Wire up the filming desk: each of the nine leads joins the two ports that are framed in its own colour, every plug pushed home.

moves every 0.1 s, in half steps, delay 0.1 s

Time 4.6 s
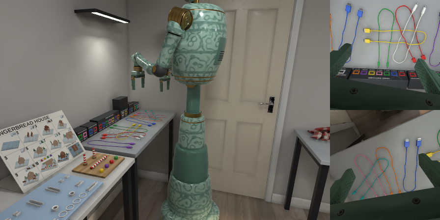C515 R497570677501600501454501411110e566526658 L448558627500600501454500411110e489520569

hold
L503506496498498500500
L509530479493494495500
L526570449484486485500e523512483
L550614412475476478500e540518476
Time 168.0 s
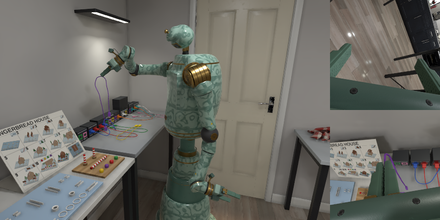C515 R398528568422563496504512599002e440524636 L592685482594532486515428432110e556597497

hold
hold
hold
hold
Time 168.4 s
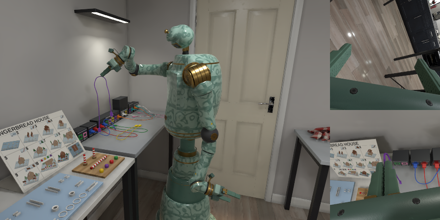C515 R398528568422563496504512599002e440524636 L592685482594532486515428432110e556597497

hold
hold
hold
hold
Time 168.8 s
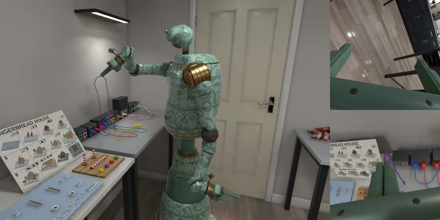C515 R398528568422563496504512599002e440524636 L592685482594532486515428432110e556597497

hold
hold
hold
hold
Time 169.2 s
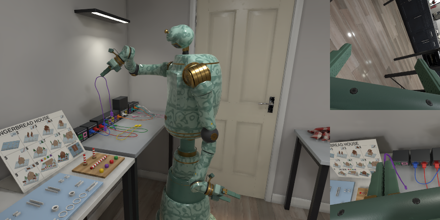C515 R398528568422563496504512599002e440524636 L592685482594532486515428432110e556597497

hold
hold
hold
hold
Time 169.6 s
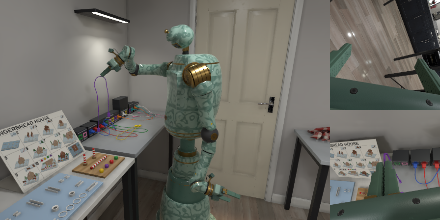C515 R398528568422563496504512599002e440524636 L592685482594532486515428432110e556597497

hold
hold
hold
hold
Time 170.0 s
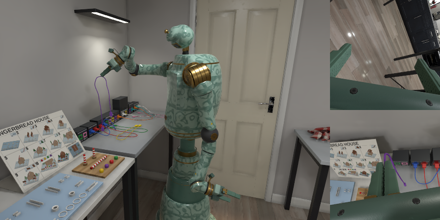C515 R398528568422563496504512599002e440524636 L592685482594532486515428432110e556597497

hold
hold
hold
hold
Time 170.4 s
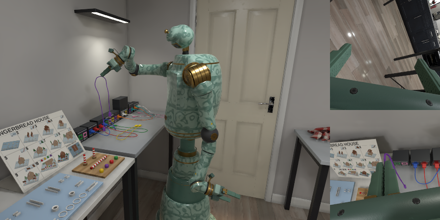C515 R398528568422563496504512599002e440524636 L592685482594532486515428432110e556597497

hold
hold
hold
hold
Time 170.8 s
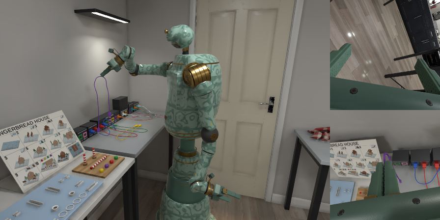C515 R398528568422563496504512599002e440524636 L592685482594532486515428432110e556597497

hold
hold
hold
hold
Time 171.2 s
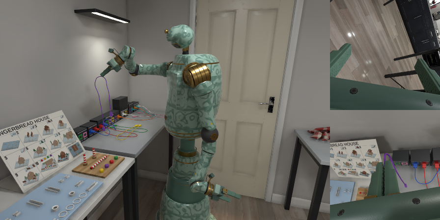C515 R398528568422563496504512599002e440524636 L592685482594532486515428432110e556597497

hold
hold
hold
hold
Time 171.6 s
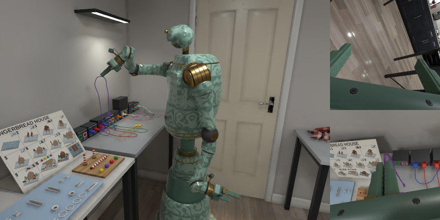C515 R398528568422563496504512599002e440524636 L592685482594532486515428432110e556597497

hold
hold
hold
hold
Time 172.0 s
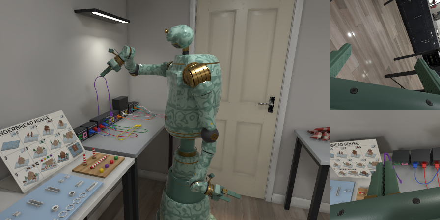C515 R398528568422563496504512599002e440524636 L592685482594532486515428432110e556597497

hold
hold
hold
hold
